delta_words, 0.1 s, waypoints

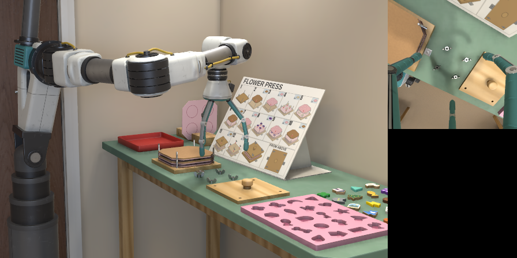R 71 419 1859, 0 100 0, 47 -1 -88, 157, tips 0 -85 200, 73 43 200, -74 43 200. Base. Camera 518, 0 19 98, 100 0 0

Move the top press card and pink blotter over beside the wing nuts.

R left 82 down 1 away 139 tipaway 1 open 17t500489500i510506500m490506500 B500500500
